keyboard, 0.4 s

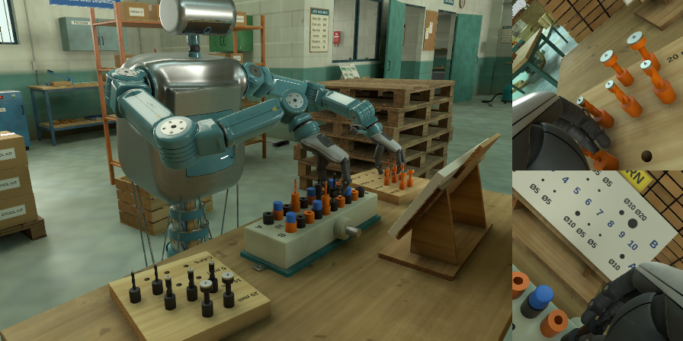R 177 312 902, 4 100 0, 77 -3 -64, 9, tips 15 35 124, 25 59 125, 6 60 125. L 443 392 1310, 0 100 0, -88 0 48, 28, tips 15 -25 124, 24 -68 125, 6 -68 125. Base. Camera 1238, -1 28 96, 100 2 0

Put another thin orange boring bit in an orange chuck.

R> f16 x9 L> x12 thumb 0 -5 0 index 0 6 0 middle 0 6 0
